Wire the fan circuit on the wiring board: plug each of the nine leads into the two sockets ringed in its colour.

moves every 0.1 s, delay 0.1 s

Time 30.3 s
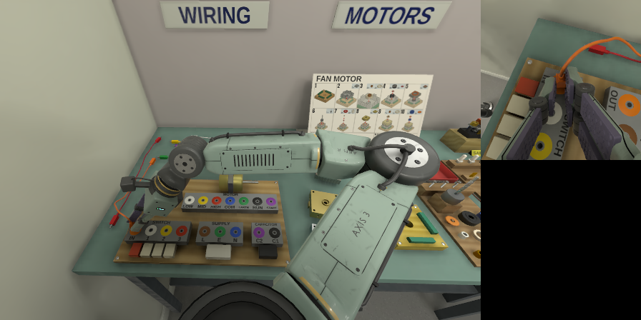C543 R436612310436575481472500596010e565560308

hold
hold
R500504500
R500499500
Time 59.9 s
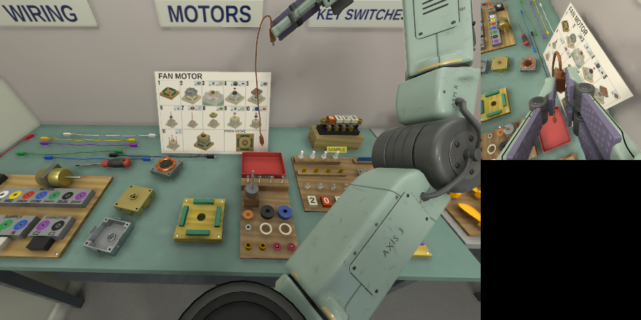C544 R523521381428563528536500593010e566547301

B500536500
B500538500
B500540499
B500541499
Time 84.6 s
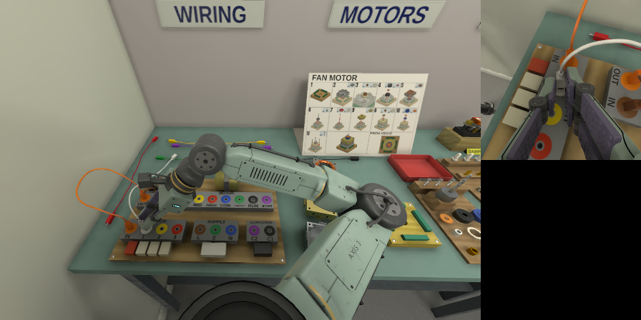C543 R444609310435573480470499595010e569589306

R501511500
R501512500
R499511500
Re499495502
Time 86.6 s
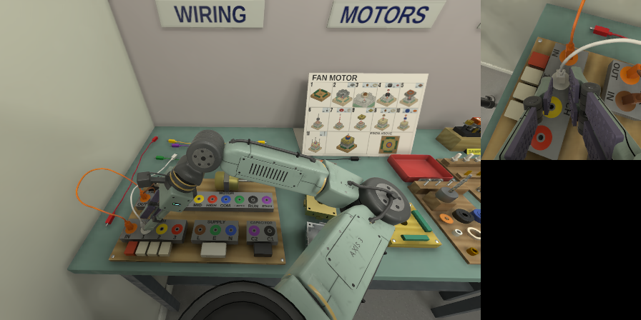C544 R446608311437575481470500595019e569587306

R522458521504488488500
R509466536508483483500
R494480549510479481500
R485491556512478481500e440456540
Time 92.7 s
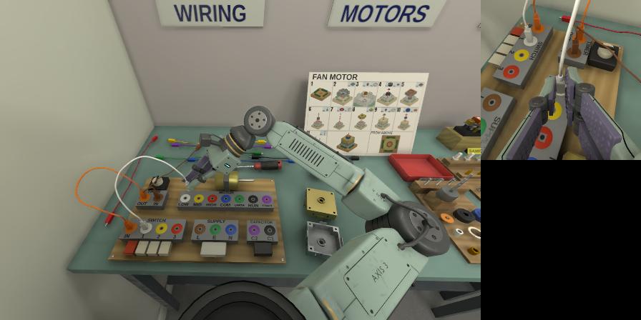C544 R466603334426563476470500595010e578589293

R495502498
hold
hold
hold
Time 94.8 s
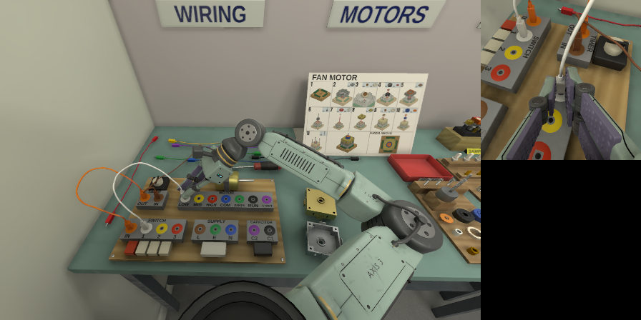C543 R462610333428566477470500595010e577589295

R502507501504500486500
R503509501503501490500
R503512501
R502512501
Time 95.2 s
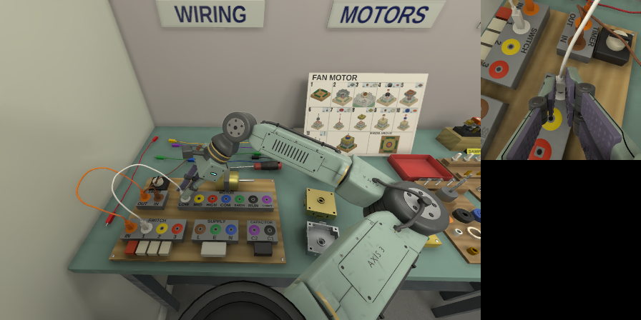C543 R462610333438576481470499595011e576580298

hold
hold
R501503501
R501499500
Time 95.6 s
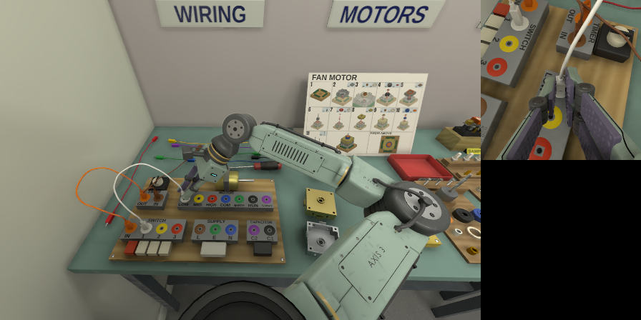C543 R462611333438576481471499596010e576580298

R501498500
hold
hold
hold
R502497501
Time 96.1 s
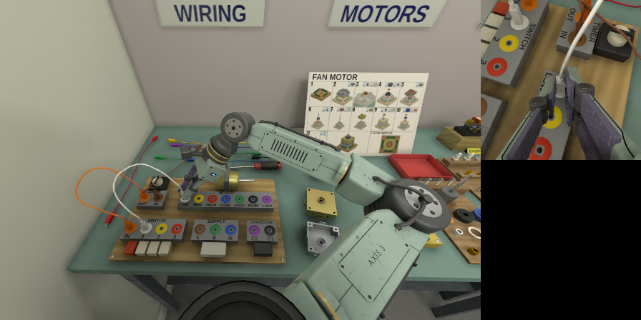C544 R462611333439577481470500596010e576579298

hold
hold
R501499501
R501500501500500499510e499495501
R502501501500500499509e501495499
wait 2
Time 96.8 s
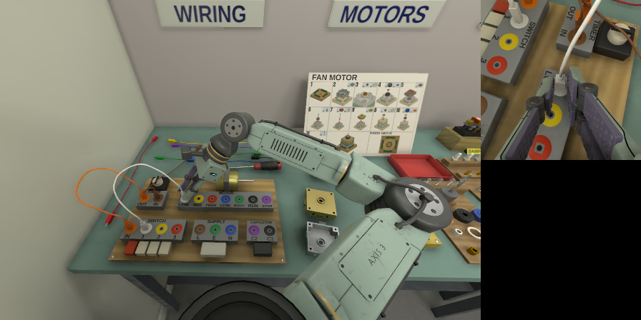C544 R463611333440578481470500596019e576578298

R500498500
R506490502
R515479505501500499500
R524466509502501496500
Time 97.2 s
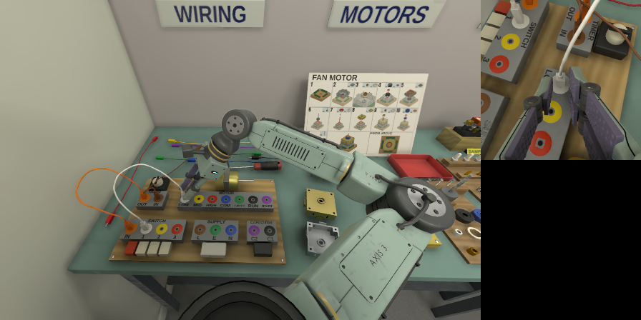C544 R464609334440578481470500596019e576577298

R530459516503503491500
R533465528504504485500e493456500
R534476540504505481500e486453506
R533488548504506480500e479456512
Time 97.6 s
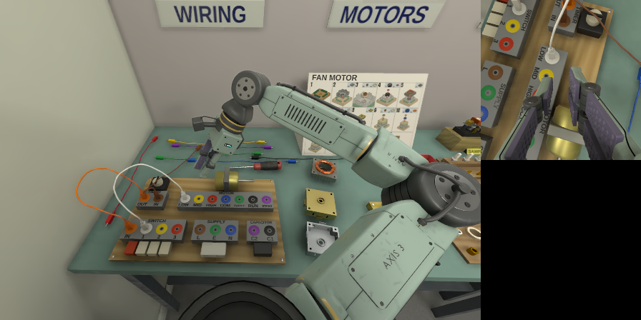C543 R477594343452587488475499597019e576565296

R534494552504506479500
R534497553505506479500
R535498554505506478500
R535499554504506478500e470486525
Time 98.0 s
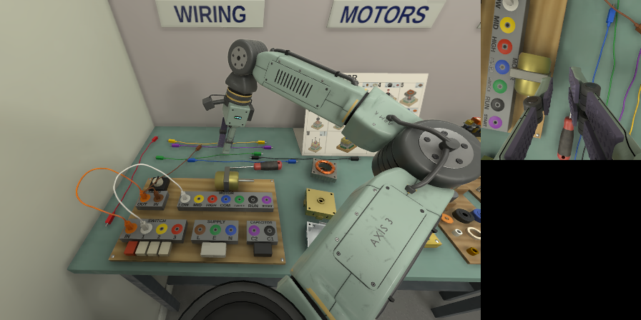C544 R491591364479598496483500599019e567550301

R535499554503506478500e467492528
R534502555503506478500
R534505554503506477500
R531514550503506478500
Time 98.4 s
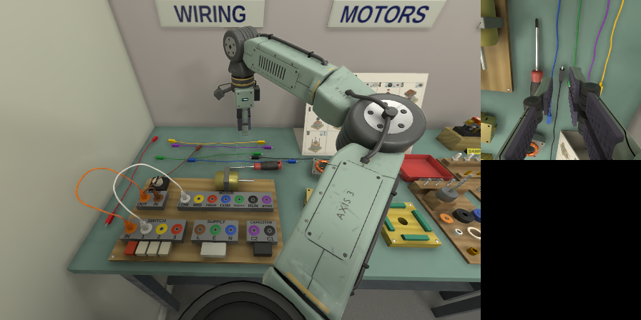C544 R506591386508600500491501600019e553545312

R529524547503506478500
R524534540502505479500e464514526
R518537531501505482500e469517521
R512533521501503488500e479517515
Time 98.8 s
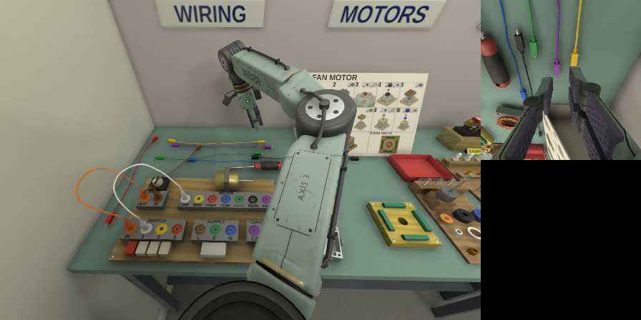C544 R516602404537593499500501600019e538548323

R508526514501501492500
R504515507501500496500
hold
hold
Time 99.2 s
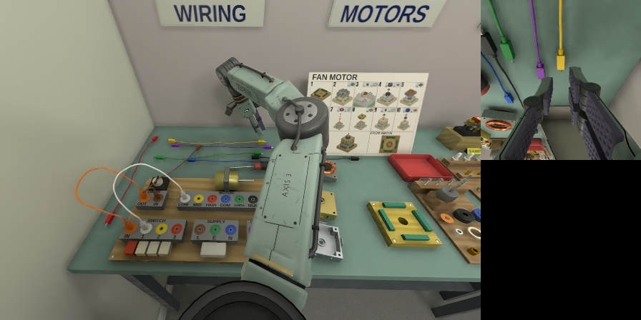C544 R519610409545589499502500600019e531554328

hold
hold
hold
R501507500
R501514500
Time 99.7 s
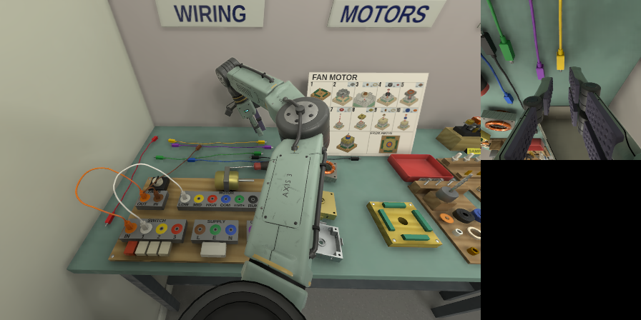C544 R519610409545589499502500600019e531554328

R501518501
R500517501
R500515500
R500513499
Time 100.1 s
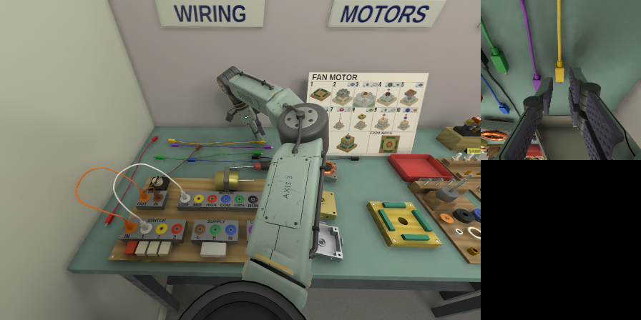C544 R520617409545589499502500600019e532557329

R500509500
R500506500
hold
hold
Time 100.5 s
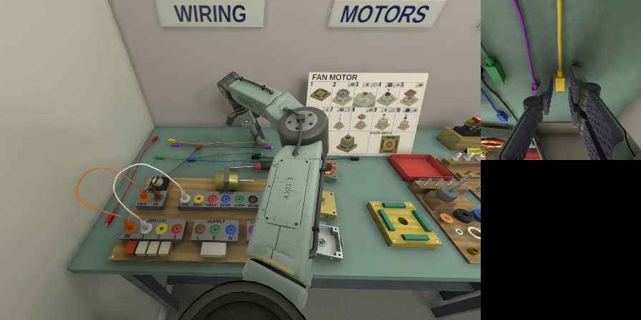C543 R520621409545589499502500600019e533560329

hold
R500502500500500500481
hold
hold
hold
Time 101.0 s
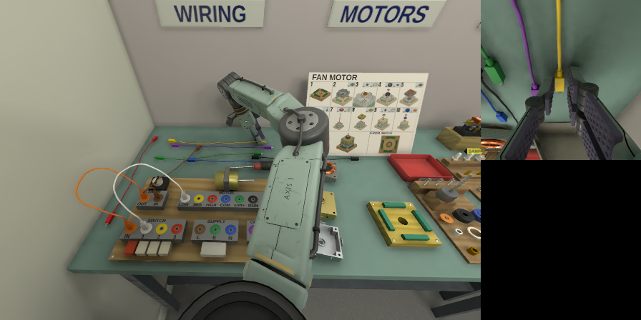C543 R520621409545589500502499600013e533560329

hold
hold
hold
hold
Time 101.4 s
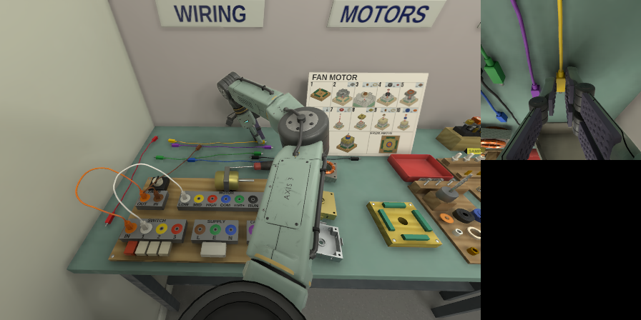C543 R520621409545589500502499600010e533560329

R499488498e498491499
R497472495e498483497
R493454490500499502500e502474492
R488446483500497505500e508469486
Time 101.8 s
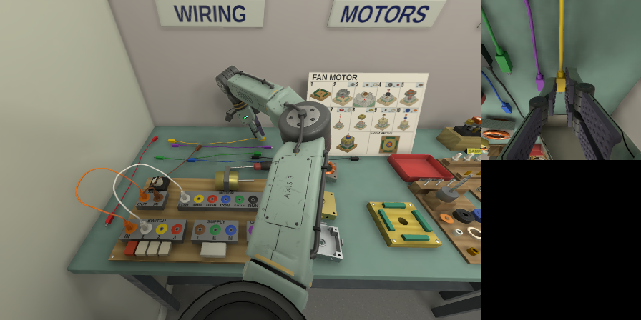C544 R519614408545589500502499600010e533556328

R480451471499492511500
R472462459498488517500
R467476451497488521500
R464488447496489522500e538498474
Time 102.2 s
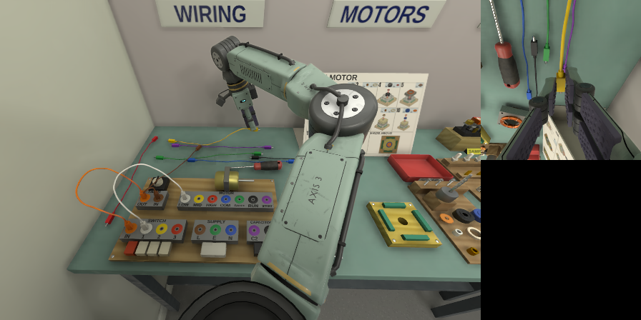C543 R509595395529596504489499599010e542545320

R461495445495490523500e536505476
R461495444494492523500e532511480
R461495445493494523500e529517483
R459496444493495523500e527521485
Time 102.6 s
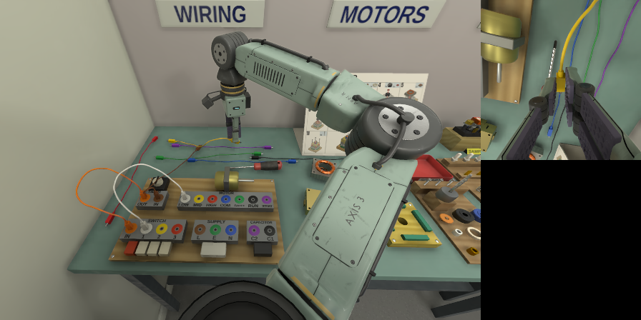C544 R494592372497600500476499597010e557546309

R460496445493496523500e525526487
R461496445493497523500e523527487
R460496444492498523500
R460496445492499522500
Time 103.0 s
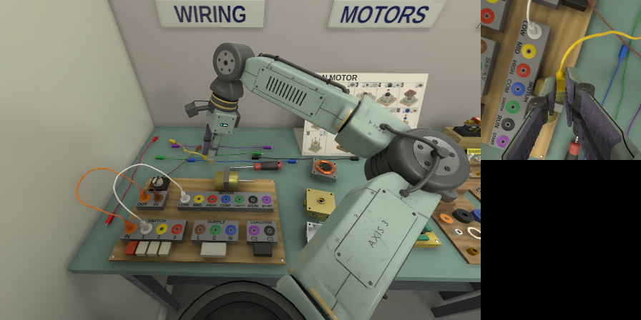C544 R477590348467594491471499596010e567554303

R463497444492499522500
R468501443493499522500
R481511442493499522500e524552474
R493522448493500520500
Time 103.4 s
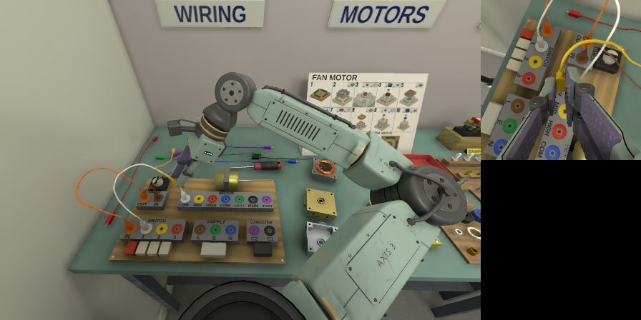C544 R463590325441579482470499595010e575569299

R489532462494500517500
R477535478496499511500
R473527489498499505500
R476517492
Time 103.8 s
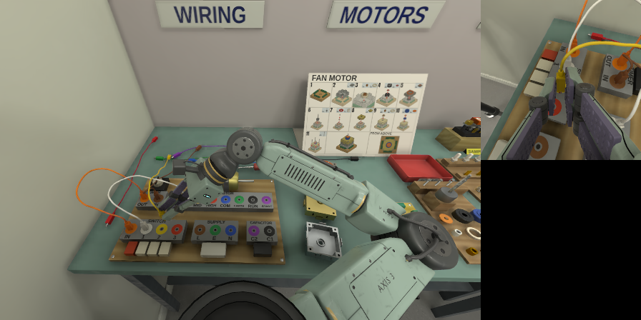C544 R457603311426563476470500595010e581591289

R486507495
hold
hold
hold
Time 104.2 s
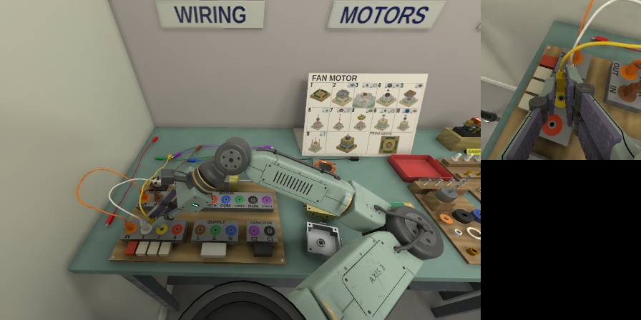C544 R452606309426563477470500595010e578592293

hold
hold
hold
R501505501
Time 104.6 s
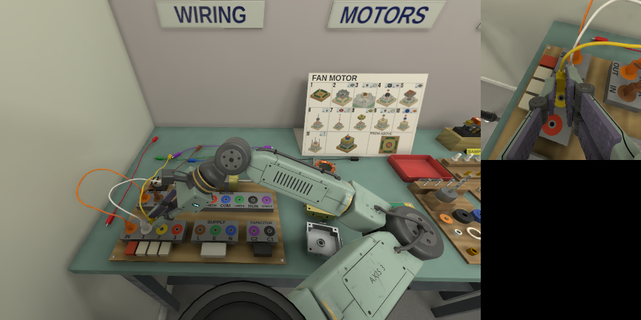C544 R452606309426563477470500595010e578592293

R502510501500500501500
R502511501
R501508501
R500505501
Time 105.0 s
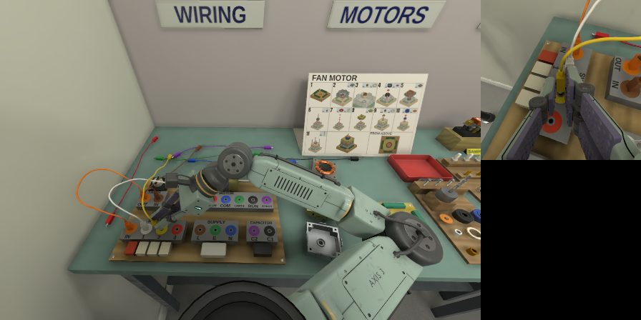C544 R452609310425562477470499595010e579595291

R500504500
hold
hold
R500502500
